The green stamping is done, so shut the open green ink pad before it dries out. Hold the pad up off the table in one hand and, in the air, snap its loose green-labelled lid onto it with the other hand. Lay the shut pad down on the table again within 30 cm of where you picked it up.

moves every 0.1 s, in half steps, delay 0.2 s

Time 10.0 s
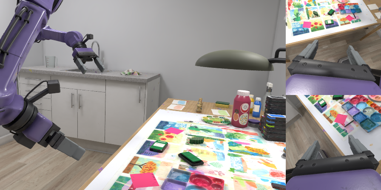C511 R454559385550566556570507429094e428465415 L440527524557567452433504426094e336484592

hold
R509504505
R522508511
R548518526500504500500
R576530539499510502500e516510528
R594536547499520504500e520512542
R602538549498532506500e518510556
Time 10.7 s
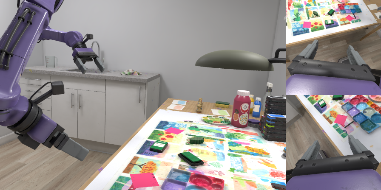C511 R457560386550566556569507428094e429465416 L440527524557567452433504426094e336484592

R599536551498542506500e510508566
R595534551498548508500e506508573
R590532552498550508500e502508580
R590530554498552508500e500512586
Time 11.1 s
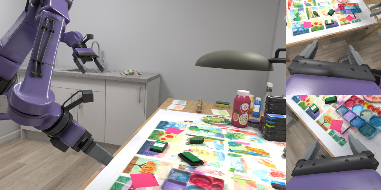C511 R473566394556568548559509420094e432467423 L440527524557567452433504426094e336484592

R587530555498552508500e497516589
R587528557498552508500e494520592
R584526560498552508500e489524595
R582522564498552508500e485528594
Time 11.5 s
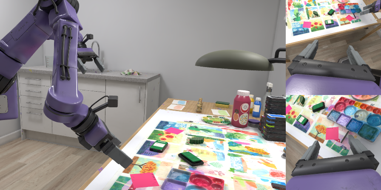C511 R487571402563571531534510407094e432468436 L440527524557567452433504426094e336484592

R580522565498552508500e483530591
R579518569498550508500e482530582
R576518571498550508500e483528568
R573516574498550508500
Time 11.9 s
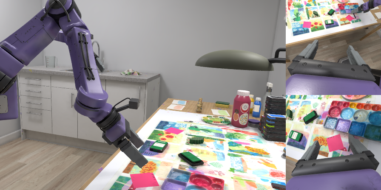C511 R501575411566574511507509401094e430472451 L440527524557567452433504426094e336484592

R571516575498550508500
R571512575498550508500
R570506577498550506500
R570500577497550503500
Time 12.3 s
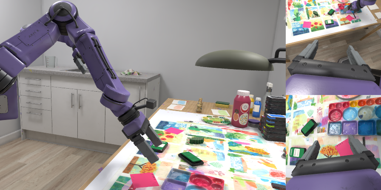C511 R511578421563577495482508402094e428476458 L440527524557567452433504426094e336484592

R567496578497552503500
R560496580498552506500
R555498583499552508500
R551500583499550510500
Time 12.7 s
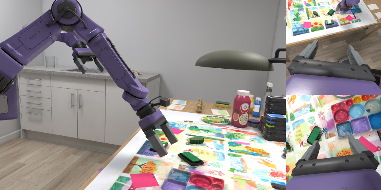C511 R524579435556579475453505412094e436475445 L440527524557567452433504426094e336484592

R545502575499546508500
R539502567500538506500
R528502551501530504500
R518500535
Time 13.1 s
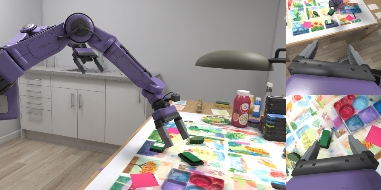C511 R533579448543581460431502428094e444487448 L440527524557567452433504426094e336484592

R508500519499510502500
hold
R501500503500502500500
hold
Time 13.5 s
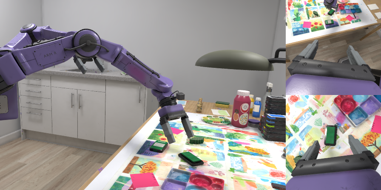C511 R537579455536582455422500438094e447497451 L440527524557567452433504426094e336484592

hold
R503510497500496500500
R506524494500492500500
R515548492e510532501
R521566492e518556504
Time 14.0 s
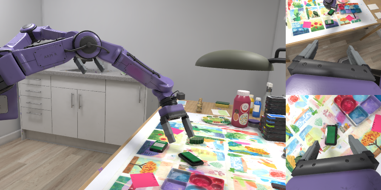C511 R537580455535582455421500438094e448498452 L440527524557567452433504426094e336484592

R523572493
R519564493
R509544490
R498526487
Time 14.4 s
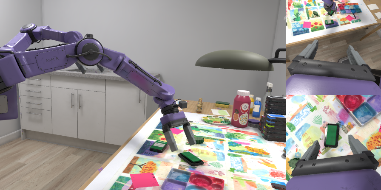C511 R540589454537582456423500436094e450505452 L440527524557567452433504426094e336484592

R483512480
R474504475
R471500474
R472500474
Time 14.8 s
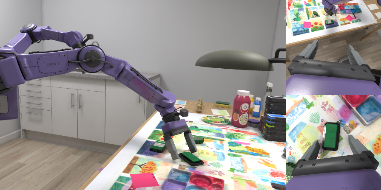C511 R540594452537582456423500436094e451508451 L440527524557567452433504426094e336484592

R488500477
R509500480
R535502477
R553502473500500500488
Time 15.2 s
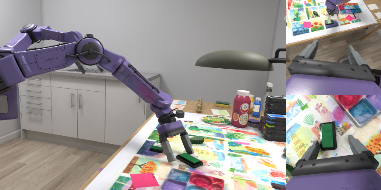C511 R536594449537582456424500436094e450502450 L440527524557567452433504426094e336484592

R558502468
R554502469
R539502477
R525500487
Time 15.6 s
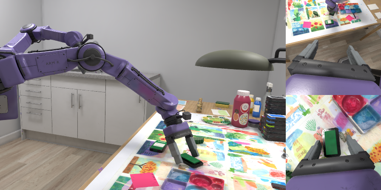C511 R543595444537582456423500436082e453508447 L440527524557567452433504426094e336484592

hold
L500500500
hold
hold
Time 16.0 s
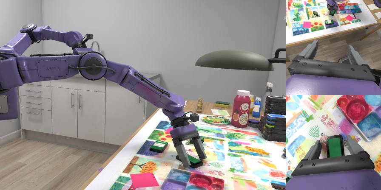C511 R548595442537582456423500436082e455514445 L440527524557567452433504426094e336484592

hold
R503500490500506500494
R505500483500510500460
R505500483500510500460
R503500490500506500490
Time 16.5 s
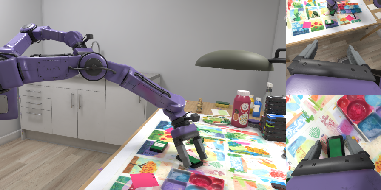C511 R548595441537582456423500436076e455515445 L440527524557567452433504426094e336484592

R501500496500504500490
R501498498500502500490
R500486500
R499468502500498500500
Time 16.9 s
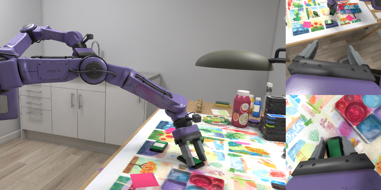C511 R549595439535582454420500440055e455517444 L440527524557567452433504426094e336484592

R493438515500492500500
R488412532500484500500e480410510 L500500500
R477402558500476500500e469396517 L507508498497498495500
R470406581500470500500e461400523 L520518498495494490500
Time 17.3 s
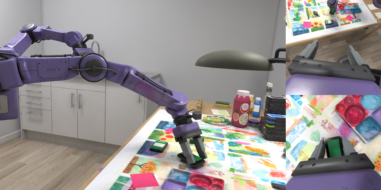C511 R549591440535582455421500439055e455513444 L440527524557567452433504426094e336484592

R462420599500466500500e457410528 L541536496491488482500
R460432611500464500500 L559550494487482475500
R460446611499466502500 L569560488484480470500
R460456607499468502500 L566562483484482470500e564392386
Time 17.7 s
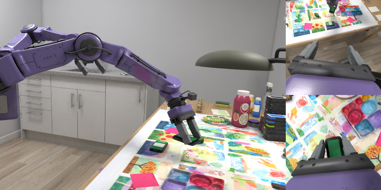C511 R545576451542582460431500428055e449498447 L443529524561563452435505424094e337484592

R460462607500470500500 L566562485483482467500e588374337
R458462612500468500500 L569562495484480465500e609406331
R453462620500466500500 L580562507483474461500
R452462625500464500500 L585564510484472457500
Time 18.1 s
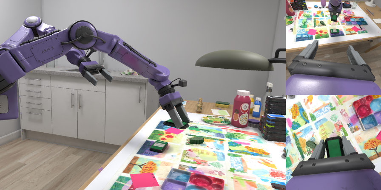C511 R538568468548582468445500416055e443489452 L454540521574549453444507418094e347472579

R454462626500466500500 L584566508484472459500
R456464618500468500500 L577562502485474462500e611592495
R458466611502470501500 L574556492486476466500e584646567
R456466610502468501500 L580550492486476466500e566684595
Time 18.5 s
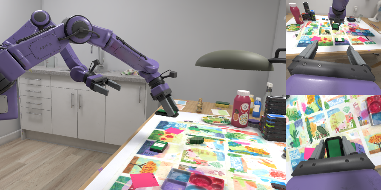C511 R531562487553582478462500408055e438485456 L466549521587527460456509411094e367471563

R456464612500468500500 L590544501484474465500e560694576
R460468605499470502500 L600536509482472463500e560682530
R466474586499476502500 L606524504481472460500e556674495
R477482558502484501500 L610510497481472460500e551666472
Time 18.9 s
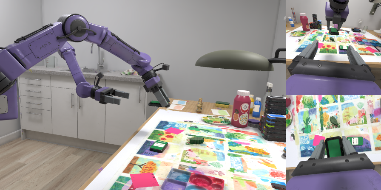C511 R524557505556582488478500402055e434483460 L479558519595507470469508405094e380495573

R487488534502490501500 L611498495482474463500e542656453
L606488498486480472500e532626445
L596484501489486482484e525596443
L577484502495492490500e518568451
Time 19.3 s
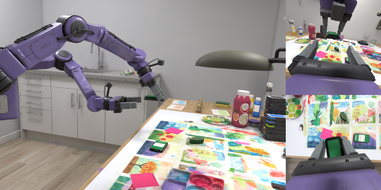C511 R520553517557582494489500401055e432484463 L497560518597484484484503401094e388521571

L559488500e513544460
L538492500e506528475
L523494501
hold
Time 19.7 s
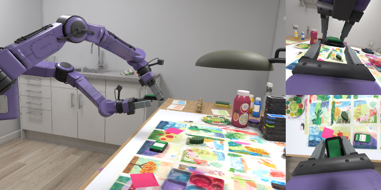C511 R520553518557582495490500400055e432484463 L510558518597476490490500401078e392534562

hold
hold
hold
R496500501
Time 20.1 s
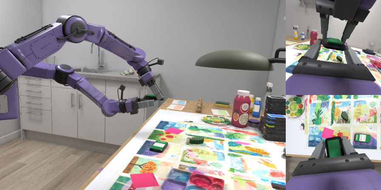C511 R520553518557582495490500400055e432484463 L513557518597476490490500400078e392536560

R492498499
R491498501498502499500
R492498499
hold
hold
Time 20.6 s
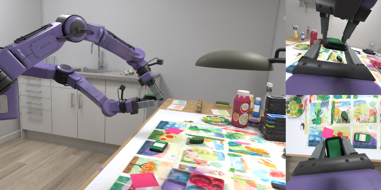C511 R519553518557582494490500400055e432483463 L513557518597476490490500400078e392536560

hold
L500500500500500500460
L500500500500500500460
L500500500500500500460
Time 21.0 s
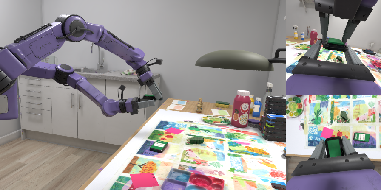C511 R518553518557582493489499401055e431483464 L513557518597476490490500400078e392536560

L500500500500500500490
R498500499500500500527 L500500500500500500490
L500500500500500500490
hold
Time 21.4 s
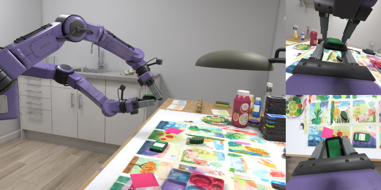C511 R518553518557582493489500401056e431483464 L513557518597476490490500400055e392536560

hold
R502498501
R513492500
R528482496500496500500
R548468494500486500500
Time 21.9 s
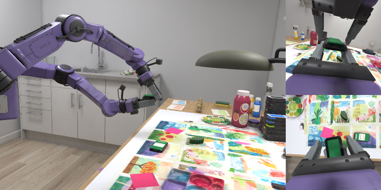C511 R518553518557582494489499401082e431483463 L513557518597476490490500400055e392536560

R565454487500474500500
R560452464499464502500
R542458440499456502500e524462417
R517470419499452502500e511440394
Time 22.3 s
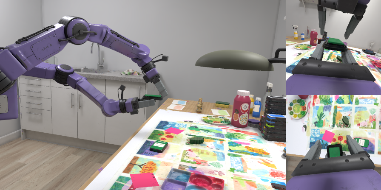C511 R526548517557582498498499400082e435485461 L513557518597476490490500400055e392536560

R493482410501452503500
R477496407501452503500 L498498499
R468508408499452502500
R465524411499450502500
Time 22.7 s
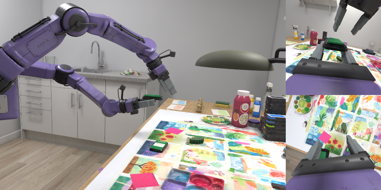C511 R529543504555583512523499403082e438478447 L513557518597476490490500400055e393536560

R464536417499450502500
R466552424499450502500
R467564431499452502500
R471574438499452502500
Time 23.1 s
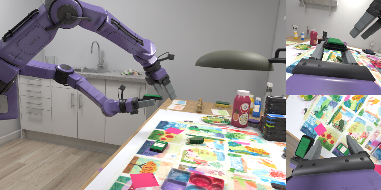C511 R524547490549583526548499413082e438473425 L513557518597476490490500400055e392536560

R474582443499452502500
R475586446499452502500
R477590448499452502500e521574421
R478590451499452504500
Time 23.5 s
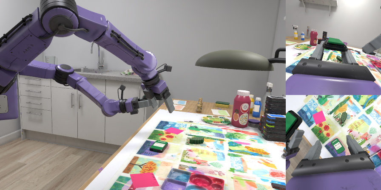C511 R519559480540584538570499429082e441479407 L513557518597476490490500400055e392536560

R479586455499454502500
R481576460499460502500
R483562467499466502500
R487542475499476502500
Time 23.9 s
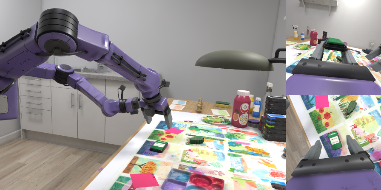C511 R516573472528584546586500449082e445491395 L513557518597476490490500400055e392536560

R492526485500486500500
R496512492500492500500
hold
hold
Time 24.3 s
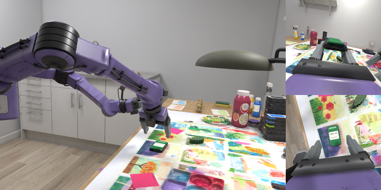C511 R514579469521585549592500460082e446499390 L513557518597476490490500400055e392536560

hold
hold
R502510507500500500496
R506524514
R512546527
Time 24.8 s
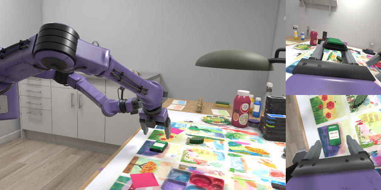C511 R514580468520585549592500462082e446500390 L513557518597476490490500400055e392536560

R518562537500498500500
R518566537
R514558534
R509542524
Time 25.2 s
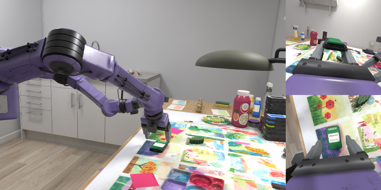C511 R516587472520585549593500462078e449502394 L513557518597476490490500400055e392536560

R507528517
R503516509
R502508507
hold
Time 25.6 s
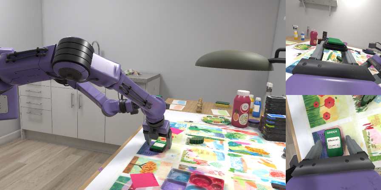C511 R518594476520585549593500463078e452507400 L513557518597476490490500400055e392536560

hold
hold
R500500500500500500460
R500500500500500500460
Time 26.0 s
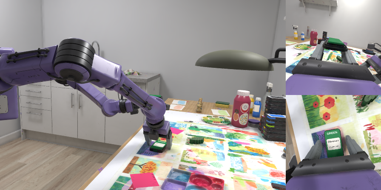C511 R518595477520585549593500462078e453508400 L513557518597476490490500400055e392536560

R500500500500500500460
R500500500500500500490
R500496500500500500490
R500484500500502500490
R500464500500504500500
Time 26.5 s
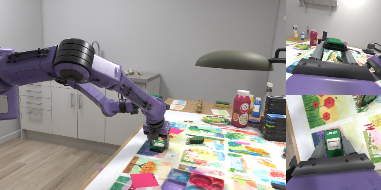C511 R518595477520585549593500462054e453508400 L513557518597476490490500400055e392536560

R501440504500516500500e485448501
R501420509500530500500
R500408515498540499500
R500404521498546499500
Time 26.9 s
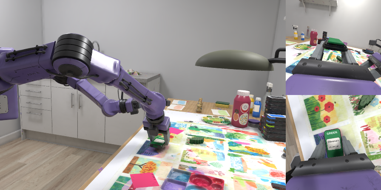C511 R518589477522585549591500458054e452505400 L513557518597476490490500400055e392536560

R499404523498550499500
R500406525500552500500
R500406527500552500500
R497406530500552500500e449410582
